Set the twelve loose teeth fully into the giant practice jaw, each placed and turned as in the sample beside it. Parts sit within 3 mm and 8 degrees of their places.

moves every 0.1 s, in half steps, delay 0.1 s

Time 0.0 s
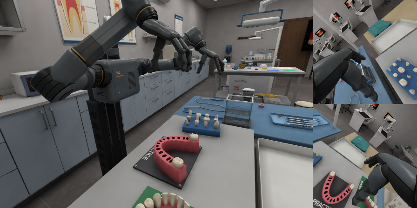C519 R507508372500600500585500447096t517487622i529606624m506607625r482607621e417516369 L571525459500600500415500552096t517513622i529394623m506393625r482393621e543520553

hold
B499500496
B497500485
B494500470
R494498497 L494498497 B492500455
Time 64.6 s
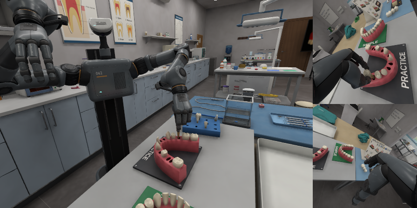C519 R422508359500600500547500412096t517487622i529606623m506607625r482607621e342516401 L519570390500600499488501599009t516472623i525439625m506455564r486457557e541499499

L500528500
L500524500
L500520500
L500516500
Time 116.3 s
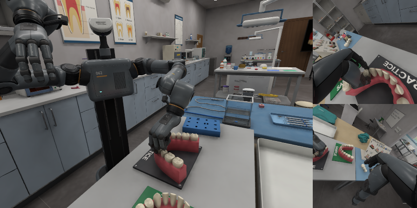C519 R422508359500600500547500412096t517487622i529606623m506607625r482607621e342516401 L498580367500600500575500567010t516473623i525439625m506455563r487458557e528519468

hold
Lt503489497i499509497r500499500
Lt502492498i499507498
L500502500t501497499i500502499r500500499
Lt500501500i500499500r500501500
Lt500501500i500499500
L500498500t500502500i500498500
L500492500t500502500i500498500
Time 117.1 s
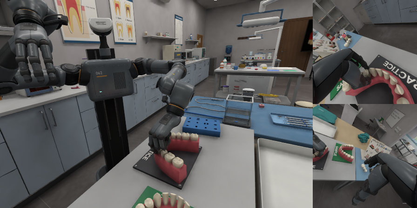C519 R422508359500600500547500412096t517487622i529606623m506607625r482607621e342516401 L498580367500600500575500567012t516474623i525437625m506455563r487458557e528519468

L499478501t500506500i500493500m500501502r500500502
L497450506t501505500i501493500m500501506r500501505
L494420511t501502500r500502506
L488402525i500497500m500500506r500501506e514448520
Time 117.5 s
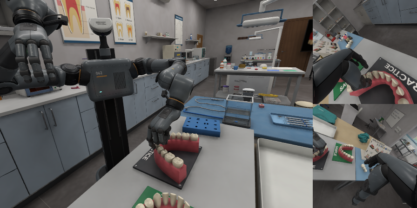C519 R422508358500600500547500412096t517487622i529606623m506607625r482607621e342516401 L497572367500600500575500567020t516479623i526430625m506456567r487459560e528516469

L481396538m500500506r500500505e518444530
L475408549m500500505e520450539
L473426553r500500502
L474454552503500500500m500500502
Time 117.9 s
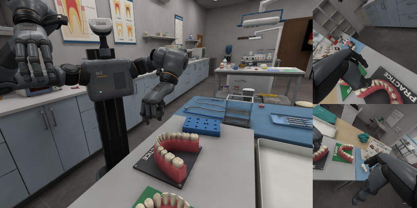C519 R422508359500600500547500412096t517487622i529606623m506607625r482607621e342516401 L492551376500600499575500567020t517479623i526429625m506456574r487459566e532505476

L478482543
L485496528
L493500513
L497502506
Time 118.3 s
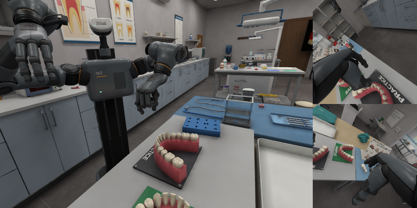C519 R422508359500600500547500412096t517487622i529606623m506607625r482607621e342516401 L488547384501600500574499567020t517479623i526428625m506456575r487460566e535501482

hold
hold
hold
hold
